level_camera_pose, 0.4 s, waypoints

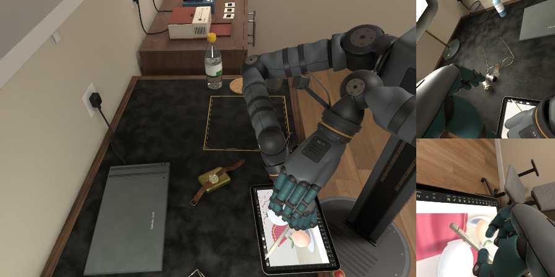R 154 691 358, -22 94 -26, 76 0 -65, 9, tips 18 30 107, 18 64 107, 6 43 74, -10 40 66, -21 39 60. L 135 505 334, 0 100 0, 77 0 64, 96, tips 15 12 123, 21 -106 124, 4 -106 125, -13 -107 122, -28 -104 102. Camera 719, -5 72 69, 100 7 0
R538673339478594474576500435009t500500500i500500500m500500500r500500500l500500500 L534626334500600500577500564096t500500500i500500500m500500500r500500500l500500500

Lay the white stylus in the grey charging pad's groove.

R538680340477594474576500435009m500500501r500500501
